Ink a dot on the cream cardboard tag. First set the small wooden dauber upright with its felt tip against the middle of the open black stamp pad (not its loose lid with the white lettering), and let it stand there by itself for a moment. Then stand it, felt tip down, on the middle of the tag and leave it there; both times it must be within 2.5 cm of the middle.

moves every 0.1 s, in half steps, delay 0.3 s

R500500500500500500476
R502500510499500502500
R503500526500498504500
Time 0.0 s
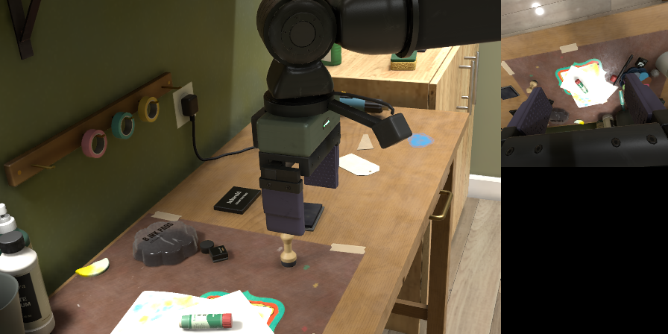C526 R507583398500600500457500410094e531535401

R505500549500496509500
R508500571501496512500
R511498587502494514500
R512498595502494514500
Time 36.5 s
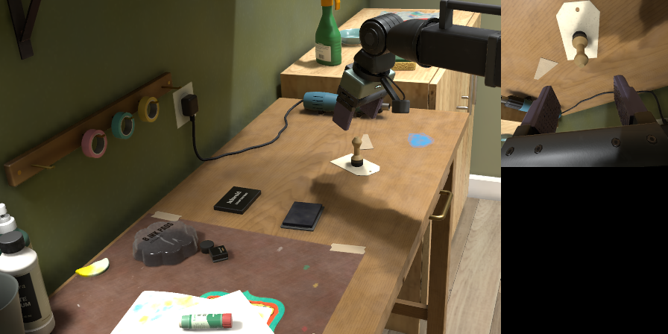C526 R541619548476593528423500436070e568573515

R500462500e496460505
R500480500e496478505
Re499494502
hold
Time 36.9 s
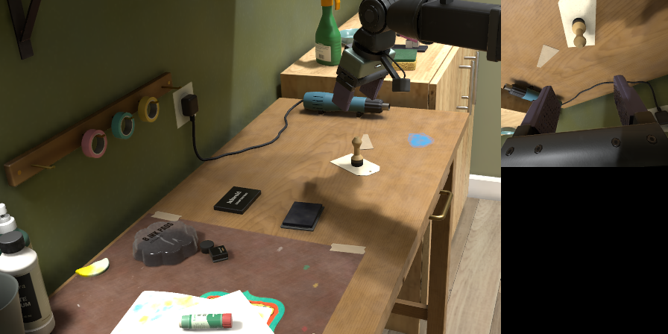C526 R541609548476593528423500436070e568563515

hold
hold
hold
hold
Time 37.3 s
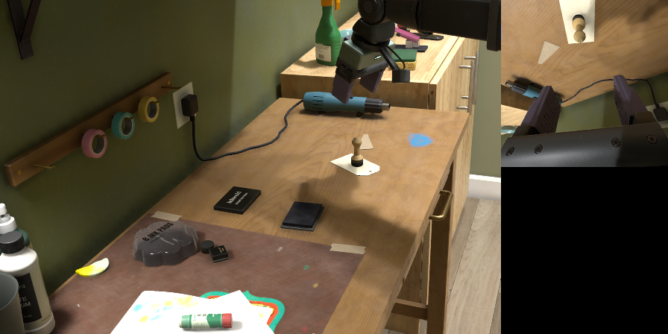C526 R541606548477594527423500436070e568561516

hold
hold
hold
hold
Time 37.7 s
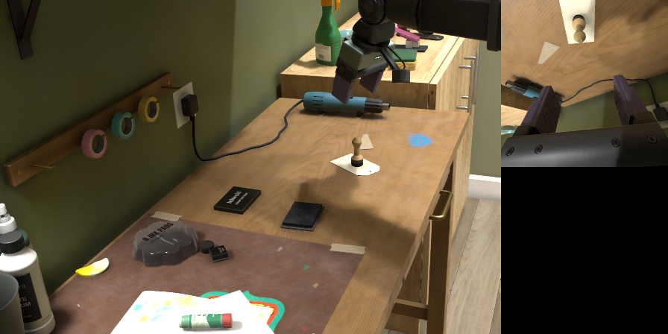C526 R541606548477593527423500436070e568561516

hold
hold
hold
hold
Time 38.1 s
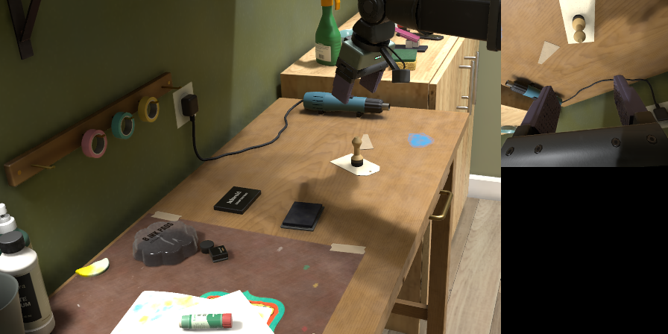C526 R541606548477593527423500436070e568561516

done
